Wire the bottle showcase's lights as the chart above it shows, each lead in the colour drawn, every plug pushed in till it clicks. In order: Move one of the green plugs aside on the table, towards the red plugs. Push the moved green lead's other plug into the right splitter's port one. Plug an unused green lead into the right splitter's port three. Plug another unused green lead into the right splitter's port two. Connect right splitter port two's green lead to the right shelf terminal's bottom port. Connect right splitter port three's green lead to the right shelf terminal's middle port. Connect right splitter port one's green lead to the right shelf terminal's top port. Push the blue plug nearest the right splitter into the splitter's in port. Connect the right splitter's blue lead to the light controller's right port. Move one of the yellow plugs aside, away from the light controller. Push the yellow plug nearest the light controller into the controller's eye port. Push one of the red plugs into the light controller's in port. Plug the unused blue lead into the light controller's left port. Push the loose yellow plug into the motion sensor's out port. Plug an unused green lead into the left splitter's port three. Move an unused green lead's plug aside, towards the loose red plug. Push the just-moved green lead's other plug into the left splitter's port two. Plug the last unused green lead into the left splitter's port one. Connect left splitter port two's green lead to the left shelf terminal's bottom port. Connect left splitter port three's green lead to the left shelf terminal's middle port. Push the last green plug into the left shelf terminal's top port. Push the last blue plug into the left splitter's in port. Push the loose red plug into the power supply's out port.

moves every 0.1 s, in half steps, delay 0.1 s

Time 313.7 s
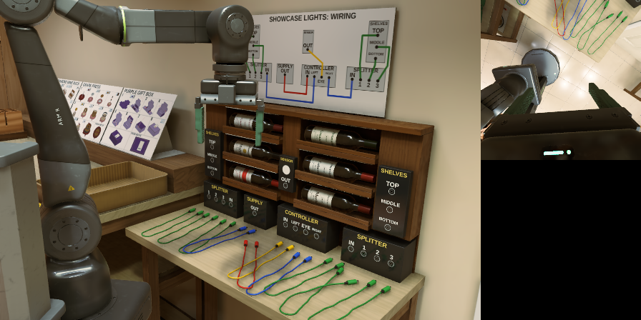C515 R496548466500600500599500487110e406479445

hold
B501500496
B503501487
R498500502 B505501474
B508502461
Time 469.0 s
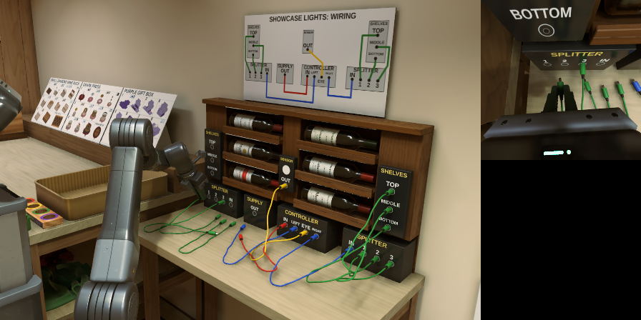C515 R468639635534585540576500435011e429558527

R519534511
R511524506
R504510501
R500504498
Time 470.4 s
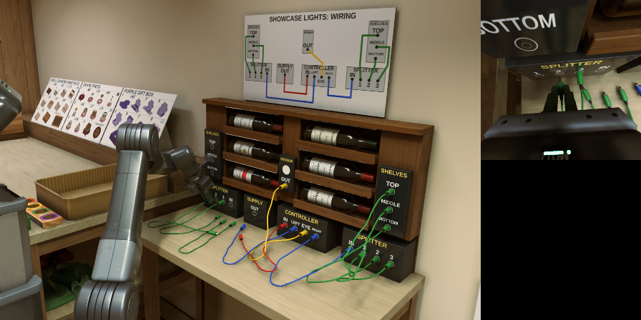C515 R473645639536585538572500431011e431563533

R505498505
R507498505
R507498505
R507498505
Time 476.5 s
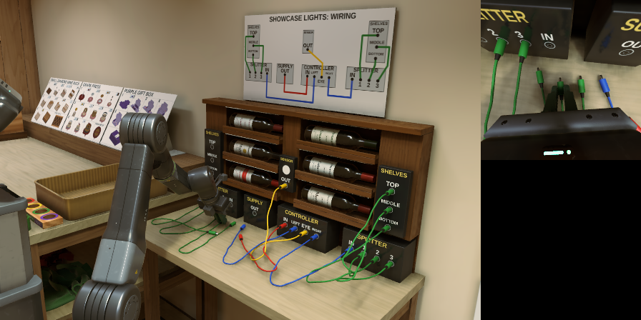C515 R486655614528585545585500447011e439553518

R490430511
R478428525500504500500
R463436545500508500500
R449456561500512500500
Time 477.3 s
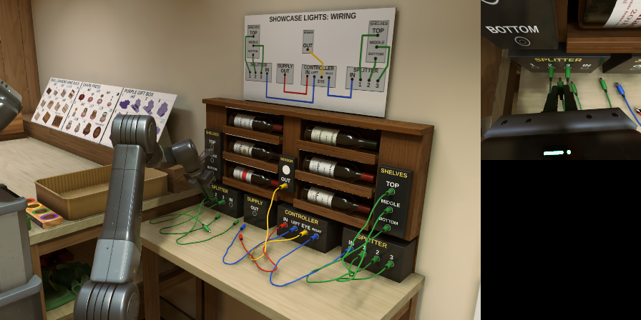C515 R474637630532585541579500439011e431556524

R468524552500510500500
R485532532500506500500
R497528518
R503518507
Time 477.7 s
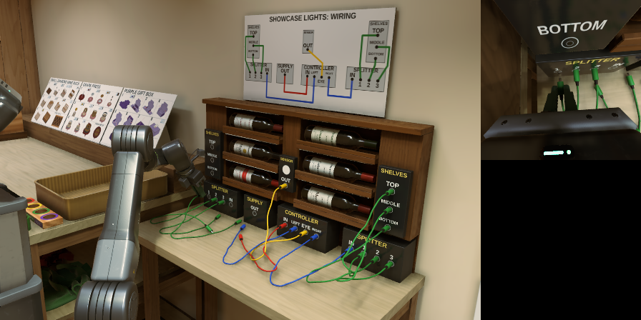C515 R464642644536585538572500431011e427565535

R502510500502500500500
hold
R500498498
hold
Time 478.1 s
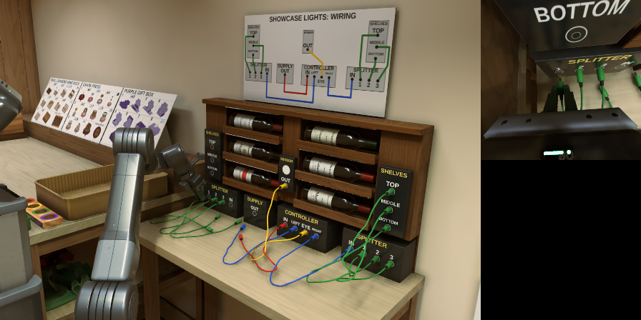C515 R465645645536585538572500431011e428566537

hold
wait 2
R502498498
R504498503
R505500505
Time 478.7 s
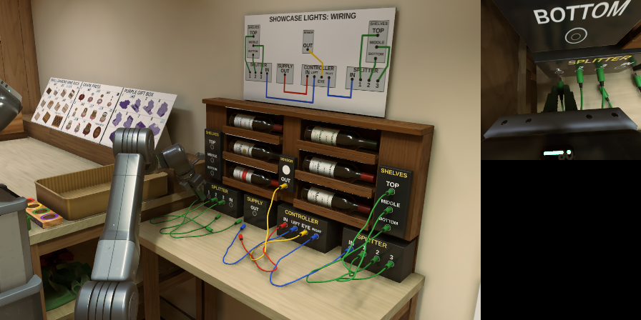C515 R465645646536585539572500431011e428566537

R507500505
R507498505
R507496505
R507498505
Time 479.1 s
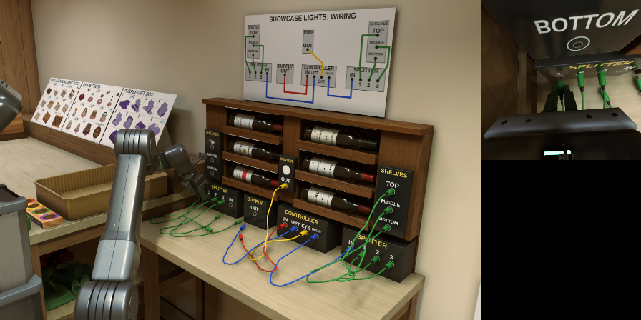C515 R466645647536585538572500431011e428568538

R507498505
R507498505
R509498505
R511498508
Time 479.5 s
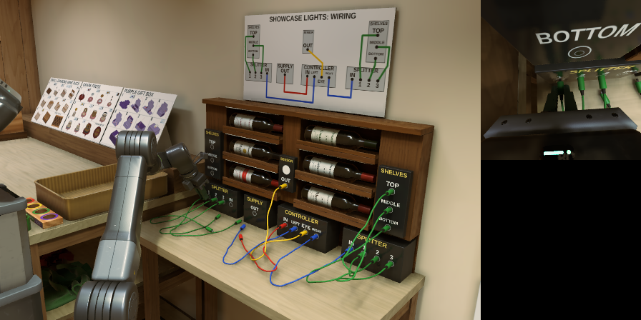C515 R467645648536585538572500431011e429569540

R511498510
R511498510
hold
hold
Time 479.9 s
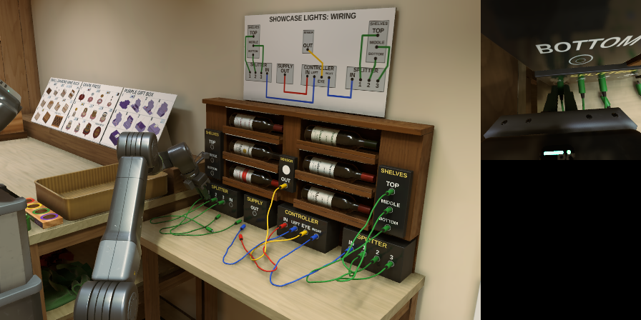C515 R468645649536585538572500431011e429570541

R506498503502500498519
R504498501
hold
hold
hold
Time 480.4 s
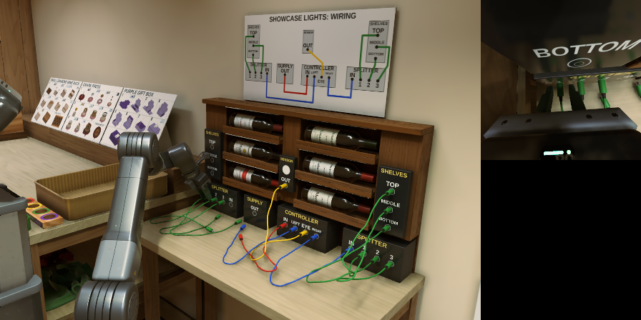C515 R469645650536585538572500431030e430570541

hold
hold
hold
R495480491
R492462483500504500500
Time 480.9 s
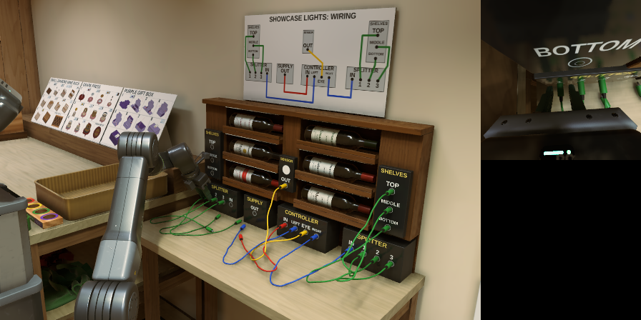C515 R469645650537585538572500431030e430570541

R495450465500516500500
R501456450500530500500
R513470435500544500500
R522488430500552500500
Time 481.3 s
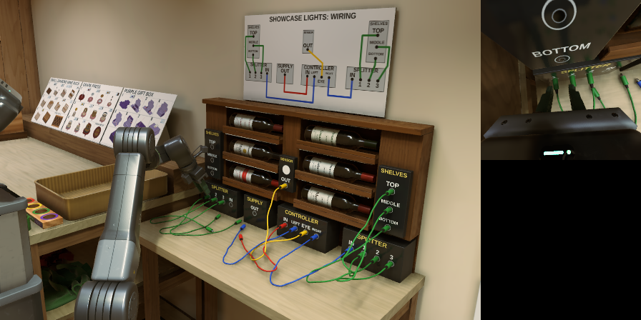C515 R468637643541585534564500423030e428565536

R524496429500556500500
R522498428500556498500
R522496428500556498500
R520496430500556500500
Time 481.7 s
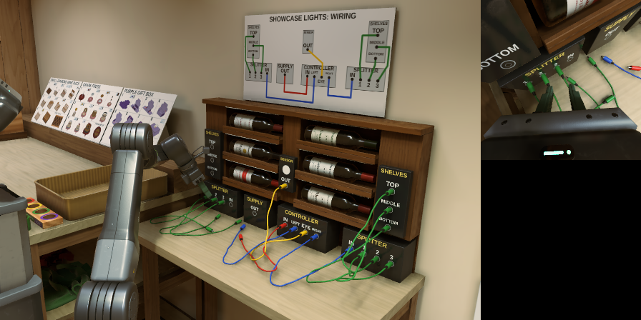C515 R473635628551585516529500404030e428562532

R515496435500556500500
R511498439498556500500
R508498443498556500500
R504500446500556500500
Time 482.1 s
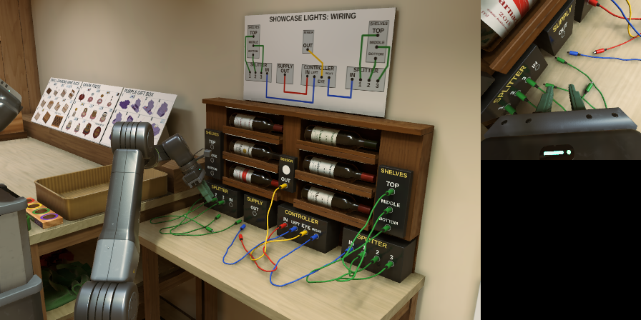C515 R476635616553585497493501400030e429561531

R497504447500556500500
R493508449500554502500
R492514454500546500500
R493518461500536500500
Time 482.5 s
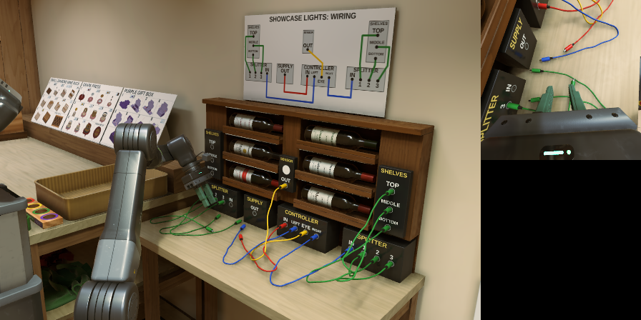C515 R476636604546585473449501414030e430563533

R495520467498526500500
R500516474500518500500
R501510482500510502500
R501502490
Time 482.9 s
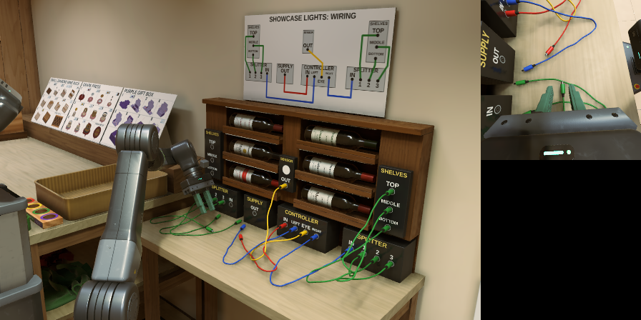C515 R475640597539585464432500427030e431563533

R501500496500500500500
hold
hold
hold
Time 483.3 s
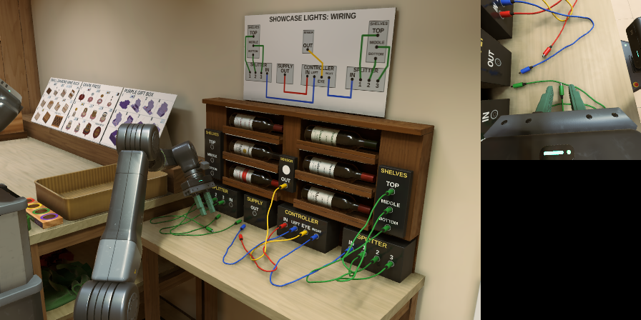C515 R475641596538585463431500428030e432563533

hold
R498512498500502500500
R498530498
R500546498500502500500
R500550498
R500544498
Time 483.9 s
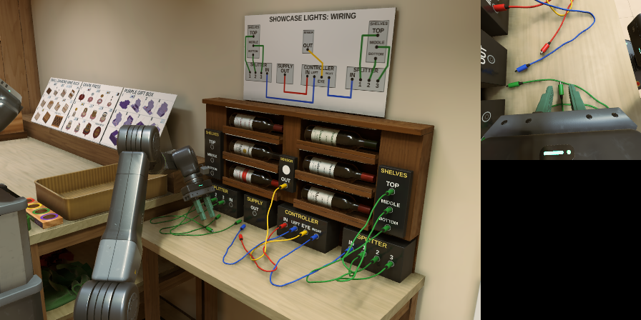C515 R475645596538585463430500429030e432564535

R498534498
R498524498
R500514498
hold
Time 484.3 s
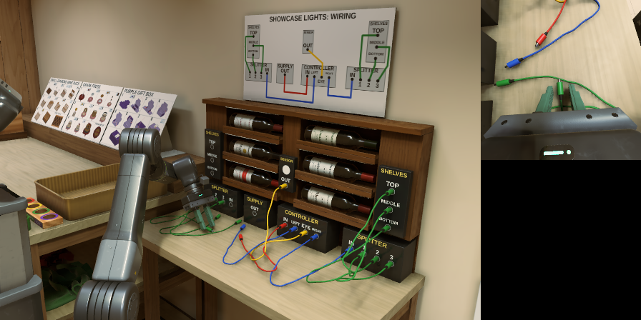C515 R475654596538585463430500429030e432567537

hold
hold
R500498498500502500470
hold
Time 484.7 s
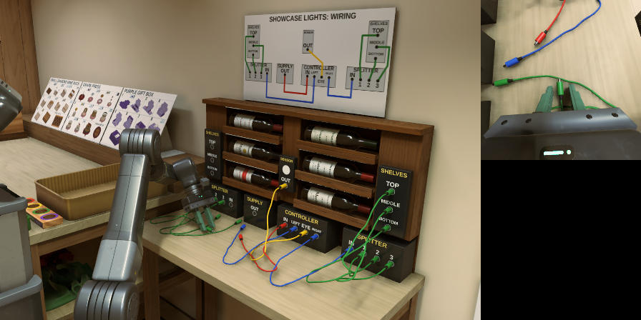C515 R475656596538585463430500429030e432567537

hold
hold
hold
hold
